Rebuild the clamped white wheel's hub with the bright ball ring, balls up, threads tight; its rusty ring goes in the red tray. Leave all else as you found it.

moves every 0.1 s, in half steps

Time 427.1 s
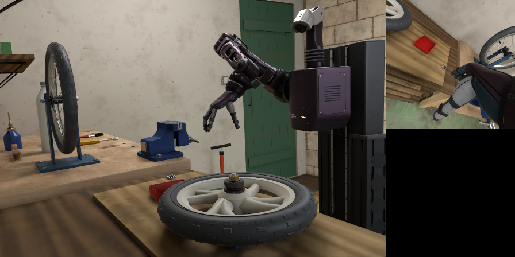C507 R520532496500600500404500473081t513490603i518589604m503590605r489590602l476588586e534461565

R502500500
R502494500
R502480500e500482500
R502464498e500464498
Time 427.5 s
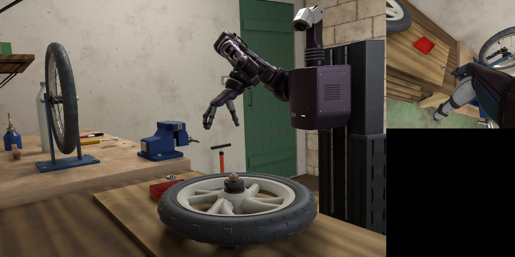C507 R519529497500600500404500473081t513490603i518589604m503590605r489590602l476588586e534459566

R502456498e500456498
R504458497e500458498
R502470500e500468498
R502486500
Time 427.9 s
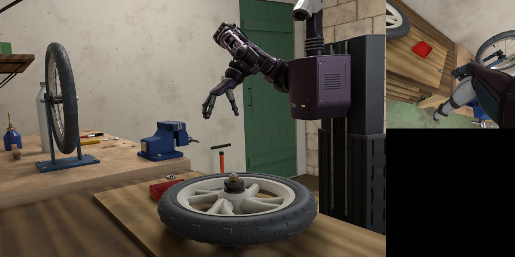C507 R520522496500600500404500473081t513490603i518589604m503590605r489590602l476588586e534451565

hold
hold
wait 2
Rm500499500
Ri498500500m500484499r500491501l500498501
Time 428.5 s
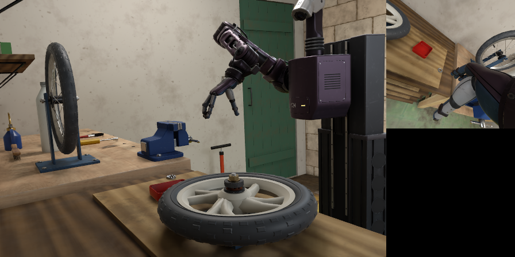C507 R520522496500600500404500473081t513490603i518589604m503589605r489590602l476588586e534450565

Ri496500500m500463488r500464495l502480506
Ri496500500m501453468r502446473l505455497
Ri497500500m502465463r502457456l506449473
Rl503468461
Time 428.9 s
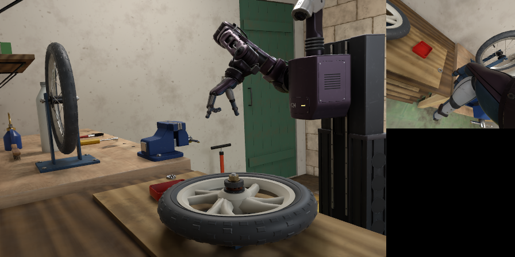C507 R520522496500600500404500473062t513490603i514589604m504541577r491536577l481543583e534450565

Rl502490471
Rm500499494l501499488
Rr500500496l501500495
Rm500500497r500500498l500500498 B502501503
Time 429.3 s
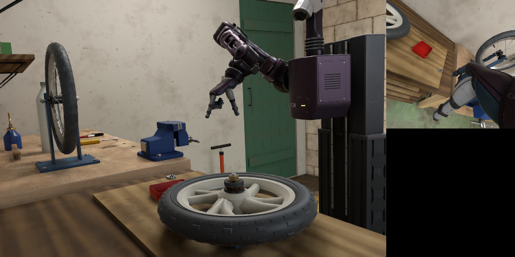C507 R520522496500600500404500473061t513489603i513589604m505537564r491533558l482532553e534450565

Rr500500498l500500498 B506503511
Rr500500499l500500499 B511505522
B516508534
B522510545
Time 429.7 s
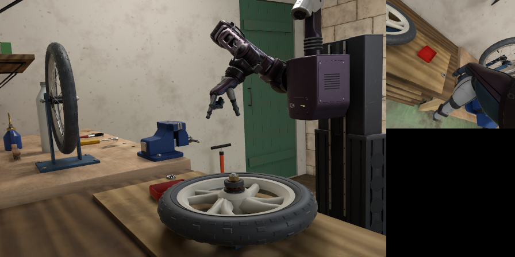C507 R520521487500600500406500467061t513489603i513589604m505537563r491533556l482532551e530450556

B526513554
B529515561
B532517568
B535518573
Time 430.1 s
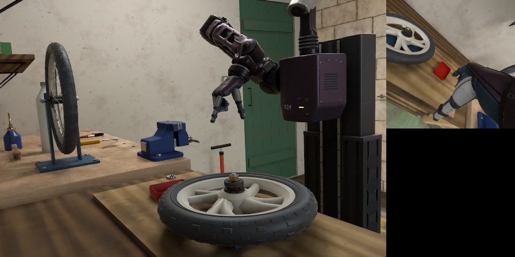C507 R521522460500600500413500451061t513489603i513589604m505537563r491533556l482533551e519450530

B537519577
B538520579
B538520578
B537520576
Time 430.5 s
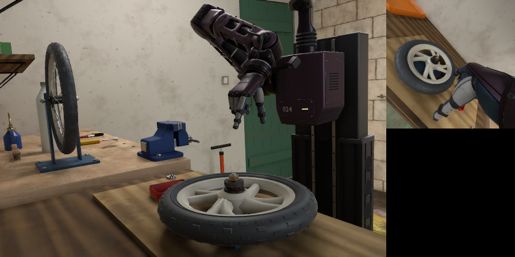C507 R530522429500600500425500434061t513489603i513589604m505537563r491533556l482533551e513450492

B535518573
B532517568
B529515561
B526513553
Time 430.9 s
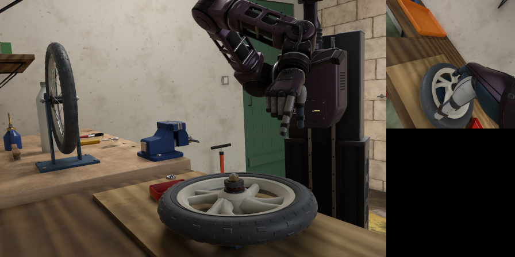C507 R547522397500600500443500418061t513489603i513589604m505537563r491533556l482533551e515450460

B522510544
B517508535
B511505523
B505503512
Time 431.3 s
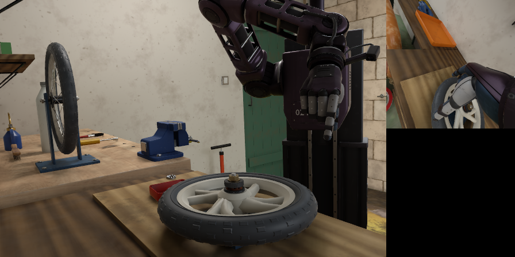C507 R557522383500600500452500412061t513489603i513589604m505537563r491533556l482533551e518450443

hold
hold
hold
hold
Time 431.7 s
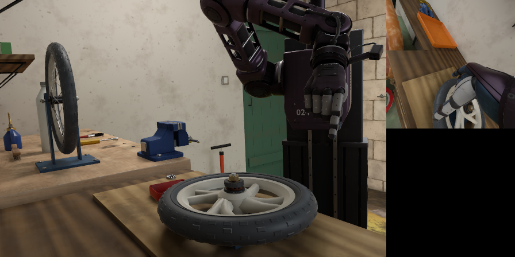C507 R558521384500600500453500412061t513489603i513589604m505537563r491533556l482533551e519450442

hold
hold
hold
R484494515
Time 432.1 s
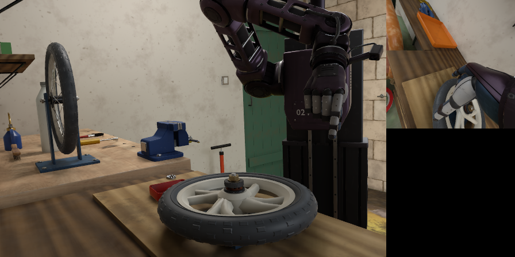C507 R558522383500600500453500412061t513489603i513589604m505537563r491533556l482533551e519450442

R465488531
R447482544
R438478550
R433478555e442488572
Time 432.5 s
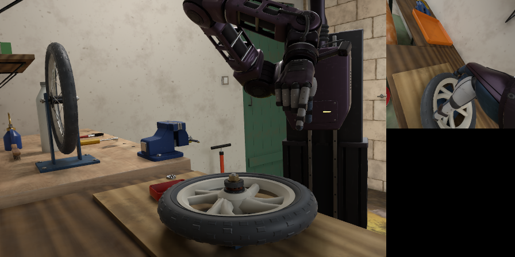C507 R548518391500600499453500412061t513489603i513589604m505537563r491533556l482533551e509449451

R431476557e442490582
R431476557e442498586
R433478555e446506585
R440480548
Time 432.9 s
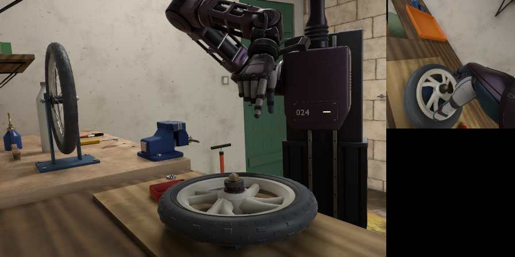C507 R533513403501600499453500412061t513489603i513589604m505537563r491533556l482533551e496448469

R450482540
R465486529
R477492520
R490496510
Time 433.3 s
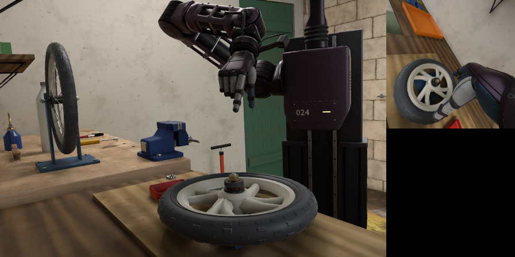C507 R524511410500600500453500412061t513489603i513589604m505537563r491533556l482533551e490451481

hold
R502498500
hold
hold
hold
R502500500
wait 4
R504498499
hold
hold
hold
Rt500508501i500492501
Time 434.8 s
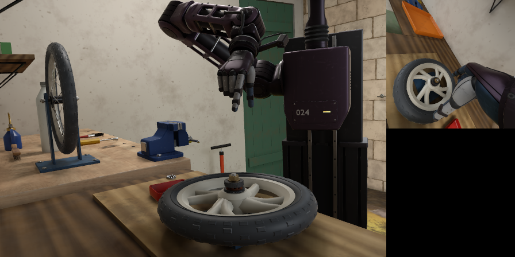C507 R523510411500600500453500412061t513489603i513589604m505537563r491533556l482533551e490451481

R504500501500508500500t500512497i500489497
R504500501500536500500t500511495i500487491e533466478
R504500499500566500500t500511488i500488487e568436459
R504500497500582502500t500511489i500490490e591426453
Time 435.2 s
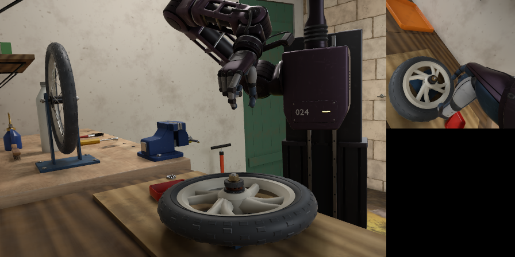C507 R523510411501600500437500422041t513502600i513574599m505537563r491533556l482533551e497444477

R504500497500582502500t501512492i501490495e593440453
R499508492500566500500t501511497i501491499e577460453
R493522483500548500500t501507499i501495500e550486452
R489534474500538500500i500497500e530508444
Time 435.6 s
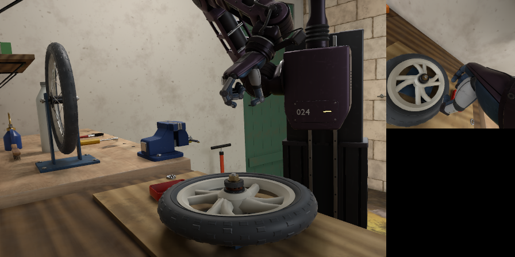C507 R523513409500600499405500467019t514517591i514561592m505537563r491533556l482533551e513435467

R487544464500536500500t500500499
R484552456500536500500
R483558452500536502500t499498500i500499500r500501499
R484560454500536502500t500503499i501495498m500500499r500501498l500500499
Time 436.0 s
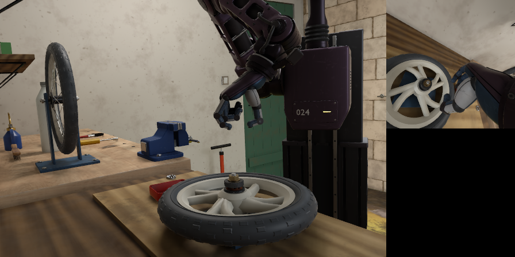C507 R519523400500600500400500494019t514517590i514560592m505537563r491533556l482533551e516442452

R487558460500538500500t500502500i500499500r500500499
R489552472500538500500t500505499i500496499
R492542481498534500500t500500501i499503501r500500501
R498532490498520500500m500500501
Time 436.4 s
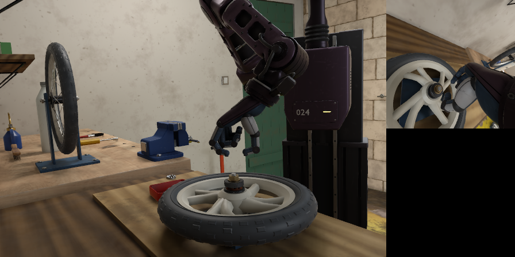C507 R516534394500600501402500519014t514520590i514557591m505537562r492533555l482533550e518453440

R502520498
R502510500t500499500i500501500
hold
hold
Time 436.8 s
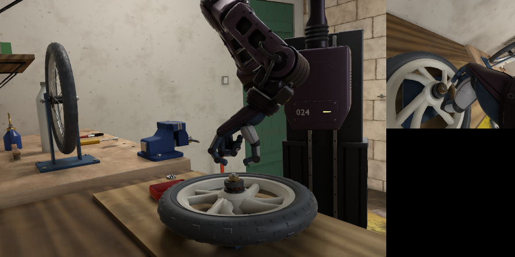C507 R516538393500600500403500524016t514519591i514560591m505537563r492534556l482533550e518455438

R502500502
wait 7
R500504500500498500500e506498497
R498512498500494502500
R496518499500492502500
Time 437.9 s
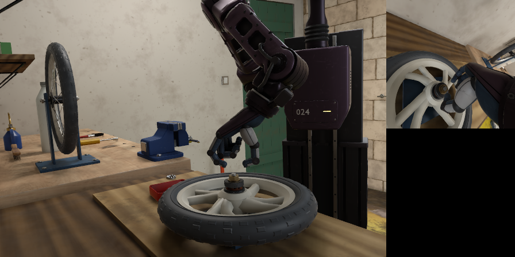C507 R515539393500600500402500522017t514519590i514560591m505537563r492534556l482533550e519455438

R498522498500490500500
R500524500500490500500
R502520500500492500500
R502516500
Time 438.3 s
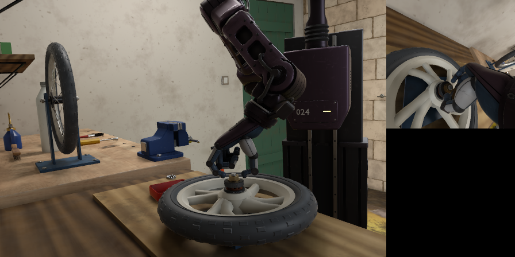C507 R515544392500600500401500515017t514519590i514560591m505537563r492534556l482533550e518457437

R502510502
R502504502
hold
hold
R502496502t501505500
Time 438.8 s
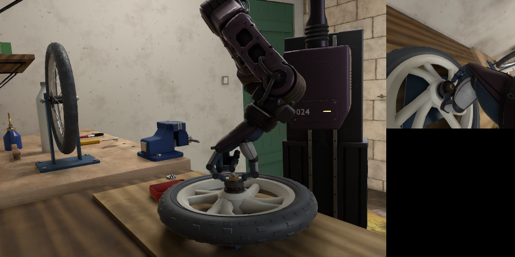C507 R515545392500600500401500515017t514519590i514560591m505537563r492534556l482533550e518458436

R502490502
R502490500500498500500
Ri500501500
R502498502500498500500
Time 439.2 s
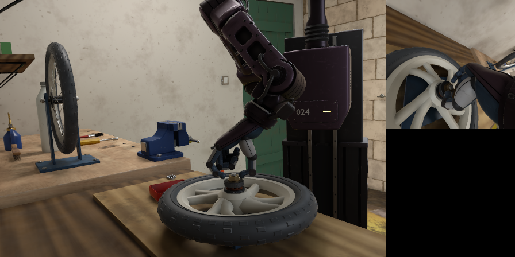C507 R515544392500600500401500514012t515524590i514560591m505537563r492534556l482533550e518457437

R502500502498496500500t500498500i500499500
Rt500506497i501489496m500500498r500500499
R502498502500494500500t500501500i501496500m500500499r501500500
R502498500502476500500t500502501i501496501r501500500e480502512
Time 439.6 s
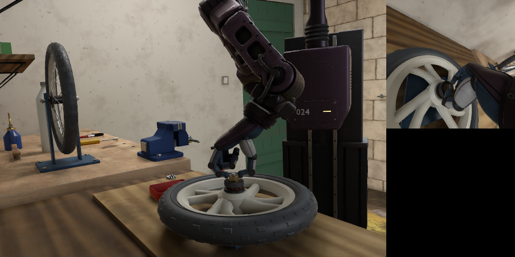C507 R515544392500600500400500509007t515526589i515555590m505536561r492534555l482533550e517457437

R500498500500456502500t499496501i500497502m500500501e465504521
R500500502500448500500r499500500e454508527
R502500502500446500500i500495500r499500500
R502500500500446500500t501504499i501495498
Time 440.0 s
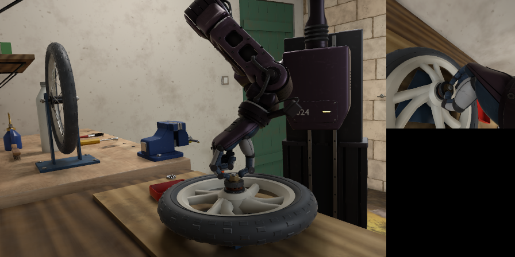C507 R514544392500600500403500476009t514523590i515552592m505536562r492534555l482533550e509458443

R504498499500446500500t502515494i503487492m500500498r500500498l500501499e457506532
R504498499500448500500t503523488i505480485m500500497l501500498e442524537
R504500499498448498500t502524486i504477482r500500497l501500498e438534542
R504500499498446500500t503525485i503476481m500500497l501500498e439538544
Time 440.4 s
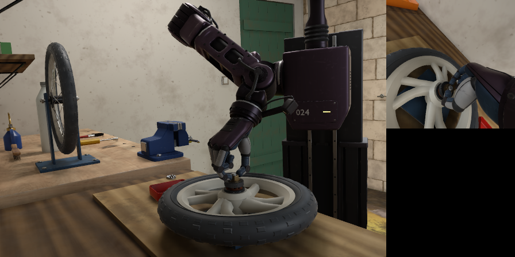C507 R514544392500600500423500437006t516525590i515552592m505536559r492534553l482533548e499461450

R502500500500446500500m500500497r500500498l501500498e441544545
R502500500500446500500r500500498l500500498e443548547
R504500497500450500500t500522487i506477483m500500497r500500498l500500498e453546543
R504500497500468500500t499523484i506475480r500500498l500500498
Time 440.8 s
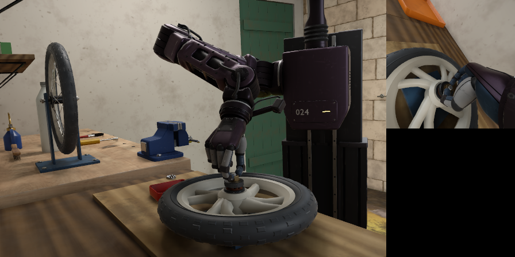C507 R514544392500600500448500415005t518527591i515552592m505536556r492534551l482533546e487470459

Rt498521486i505478483m500500498r500500498
Rm500500498r500501498l500501498
Rt497516490i504482487r500501498
R502500500500494500500t497518489i504481486m500501498
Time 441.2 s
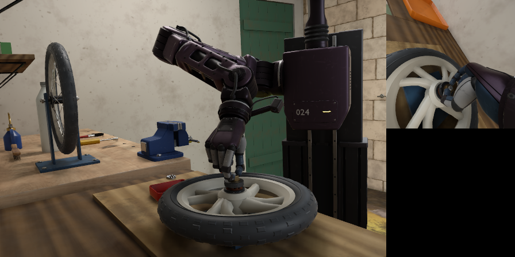C507 R514544392500600500453500412005t518527591i515551592m505536554r492534548l482534543e486471461

R502502500500456500500t497516490i504482488r500501499l500501499e477518533
R502502500500418500500t497515491i503484489m500501499
R500502502500410500500t497512493i503486491
R502502502500420500500t496511494i503487492r499501499e489504526
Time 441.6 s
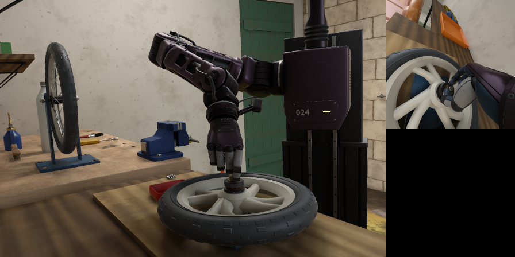C507 R515544392500600500505500400005t518527590i515552592m505538552r492535547l482535542e482473468

R500500500500428500500t495509495i502488493e491512516
R498500500500430500500t494508496
R493500497498430500500i502491495
R493500497500428500500t495506497
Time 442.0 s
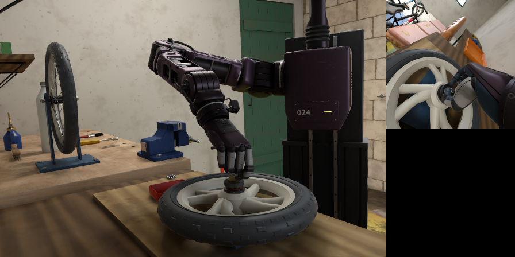C507 R516544392499600500553501415003t518528590i515549591m505538552r491536547l482535542e480478469

R493500497500416500500
R493500495500400498500i501493496
R493500495500390498500t496504498i501494497e521544439
R495500493500394498500t496500499i500497498
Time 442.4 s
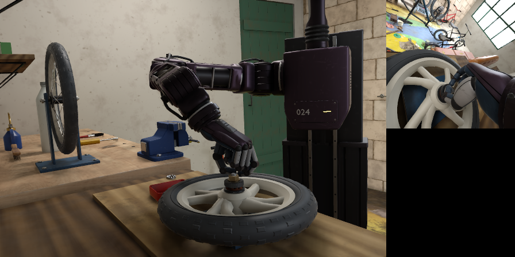C507 R516544393499600500596501472000t520533588i516548591m505538552r491536547l482535542e481490462

R496500491500426498500t496497501i500498499
R496500491502470498500t495495502i500499500m500500501l500500501
Rt494493502i500501500m500500502r500500501
Rt493493502m500499503r500500502l501499502
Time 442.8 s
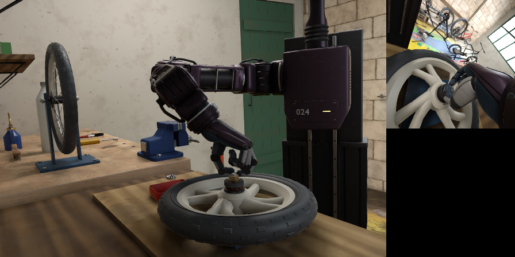C507 R515543393500600500600500494000t521532588i516549591m505538554r491536547l481535543e485492455

Rt495493503m500499503l500500501
Rt495493503i499502501m500499503r500499502l500500502
R496502491t495490504i499506501m500500505r500498503l500500503
R497502492500502500500t494489503i499510501m500500505r501497504l501498504
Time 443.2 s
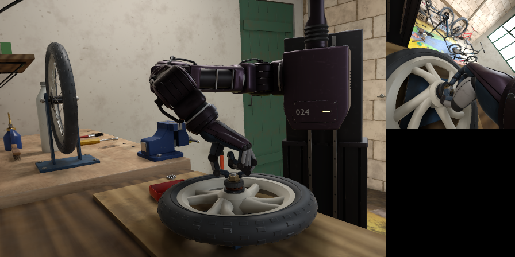C507 R515544391500600500600500494009t518524591i515554592m505536558r491534551l482534546e485492455

R502502498500504500500t495493501i499508500m500500505r500499505l501499504
Rt497496499r500501503l501499502
R503498504500506502500r500501503l500500501
R502498502500536502500l500500501
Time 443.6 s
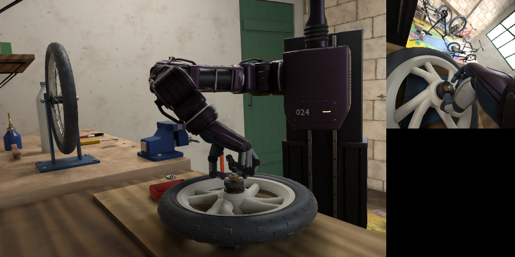C507 R515544391500600500600500491017t514518591i514560592m505536562r492534555l482533549e484492456

R500498500500574500500r500500501e472480558
R500498502500596500500
R500498502500602500500
R502496502498592498500e491446542
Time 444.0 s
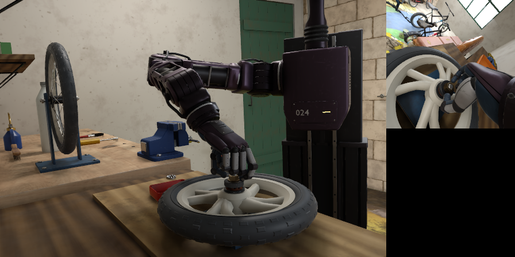C507 R514544391499600501569501428017t514518591i514560592m505536562r492534556l482533550e479487467

R504498501498576498500e506428521
R502498502500568500500
R502498502500566500500e511460502
R503498504500568500500e497508505
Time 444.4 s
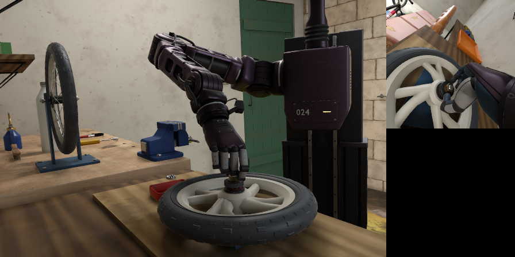C507 R514544392500600501526501403017t514518591i514560592m505536562r492534556l482533550e481474469

R502500502500570500500e488538502
R500500500500580500500
R500498498498592500500
R504496497498600500500e526494444
